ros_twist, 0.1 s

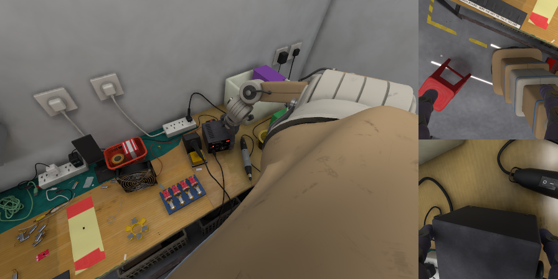R 320 -570 58, 29 -24 -93, -71 60 -37, 126, tips 0 -75 145, 0 71 146. L 279 284 339, 0 0 -100, 0 -100 0, 126, tips 0 75 146, 0 -74 147. Base. Head -55 50. Camera 60 -64 687, 37 -53 -77, -82 -57 0

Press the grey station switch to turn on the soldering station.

right_twist: {linear: {x: 0.000, y: 0.000, z: 0.000}, angular: {x: 0.00, y: 0.00, z: 0.00}}
right_gripper: {position: 0.126}
right_thumb: {thumb_x: 0.000, thumb_y: -0.032, thumb_z: -0.001}
right_index: {index_x: 0.000, index_y: 0.022, index_z: -0.011}
left_twist: {linear: {x: 0.000, y: 0.000, z: 0.000}, angular: {x: 0.00, y: 0.00, z: 0.00}}
left_gripper: {position: 0.126}
left_thumb: {thumb_x: 0.000, thumb_y: 0.000, thumb_z: 0.000}
left_index: {index_x: 0.000, index_y: 0.000, index_z: 0.000}
cmd_vel: {linear: {x: 0.000, y: 0.000}, angular: {z: 0.00}}
head: {pan: 0.00, tilt: 0.00}
